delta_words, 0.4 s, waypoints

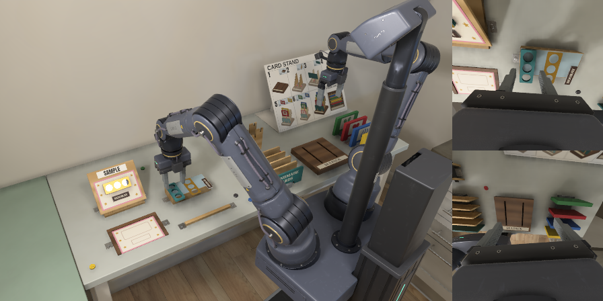R 419 703 1325, 0 100 0, 76 0 65, 110. L -155 856 983, 0 100 0, 86 0 52, 48. Base. Camera 932, 1 59 81, 100 -2 0

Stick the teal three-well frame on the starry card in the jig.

R right 0 tipaway 0 L down 31 tipnear 1
